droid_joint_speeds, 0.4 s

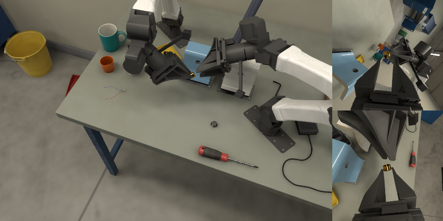R joints 40 20 85 70 45 67, 239 46 178, -41 58 -71, 50 79 36, 24. L joints 88 -42 145 19 132 -51, 208 72 188, 69 -61 -39, 47 -4 88, 34. Camera 617 497 890, -28 -45 -85, -83 56 -2

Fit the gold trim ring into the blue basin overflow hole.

[0.05, 0.02, 0.09, 0.05, -0.01, -0.62, 0.75, -0.01, 0.18, -0.45, 0.77, -0.30, 0.18, 0.55]
